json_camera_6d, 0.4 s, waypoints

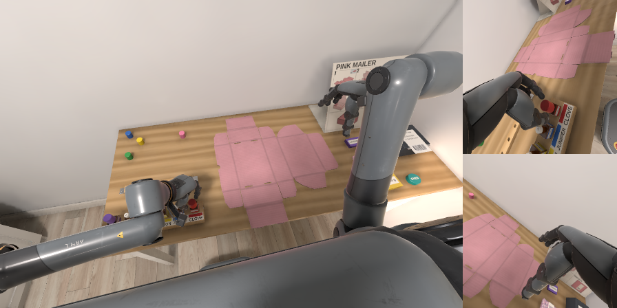R 291 -106 540, 0 56 83, -21 -81 54, 96, tips 17 -13 122, 29 106 123, 6 107 125, -18 107 121. L -136 151 629, -5 63 77, -45 68 -58, 17, tips 16 -23 123, 26 -70 125, 6 -44 75, -13 -40 67. Base. Camera 711, 0 -56 -83
{"right": {"position": [0.291, -0.106, 0.540], "rotation": [-0.977, 0.177, -0.119, -0.213, -0.812, 0.543], "gripper": 0.096, "thumb": [0.017, -0.013, 0.122], "index": [0.029, 0.106, 0.123], "middle": [0.006, 0.107, 0.125], "ring": [-0.018, 0.107, 0.121]}, "left": {"position": [-0.136, 0.151, 0.629], "rotation": [0.890, 0.379, -0.254, -0.454, 0.677, -0.579], "gripper": 0.017, "thumb": [0.016, -0.023, 0.123], "index": [0.026, -0.070, 0.125], "middle": [0.006, -0.044, 0.075], "ring": [-0.013, -0.040, 0.067]}, "base": [0.000, 0.000, 0.000]}

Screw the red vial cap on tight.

{"right": {"position": [0.291, -0.106, 0.540], "rotation": [-0.977, 0.177, -0.118, -0.213, -0.813, 0.542], "gripper": 0.096, "thumb": [0.017, -0.013, 0.122], "index": [0.029, 0.106, 0.124], "middle": [0.006, 0.107, 0.125], "ring": [-0.018, 0.107, 0.121]}, "left": {"position": [-0.135, 0.158, 0.634], "rotation": [0.913, -0.336, 0.231, 0.406, 0.703, -0.583], "gripper": 0.017, "thumb": [0.017, -0.023, 0.123], "index": [0.025, -0.070, 0.125], "middle": [0.006, -0.044, 0.074], "ring": [-0.013, -0.040, 0.067]}, "base": [0.000, 0.000, 0.000]}
